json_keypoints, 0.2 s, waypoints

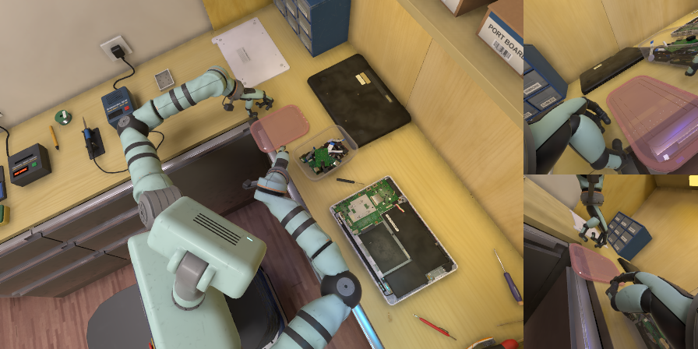R 478 282 15, 9 24 -97, 69 68 24, 0, tips 27 65 79, 24 92 102, 5 34 53. L 501 488 16, 0 -31 -95, -100 -1 1, 17, tips 14 -19 91, 14 -60 92, 5 -36 62. Camera 388 -146 969, 2 41 -91, 89 -41 -17
{"right": {"points": [467.0, 253.4, 131.2, 471.0, 275.6, 13.0, 484.9, 289.3, 17.7], "thumb": [27.2, 65.5, 79.2], "index": [24.2, 92.4, 101.7], "middle": [4.5, 33.6, 53.5]}, "left": {"points": [501.7, 524.9, 129.8, 482.8, 487.4, 15.9, 520.0, 487.7, 15.7], "thumb": [14.0, -18.6, 90.7], "index": [14.2, -60.2, 91.8], "middle": [5.4, -36.5, 62.1]}}

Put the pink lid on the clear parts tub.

{"right": {"points": [469.7, 257.5, 114.3, 473.7, 279.8, -4.0, 487.5, 293.5, 0.8], "thumb": [27.8, 65.7, 78.8], "index": [24.0, 91.9, 101.9], "middle": [4.5, 33.6, 53.4]}, "left": {"points": [505.9, 527.2, 116.6, 486.7, 489.7, 2.6, 524.3, 490.0, 2.4], "thumb": [13.8, -17.9, 90.8], "index": [14.2, -60.8, 91.8], "middle": [5.4, -36.8, 61.6]}}
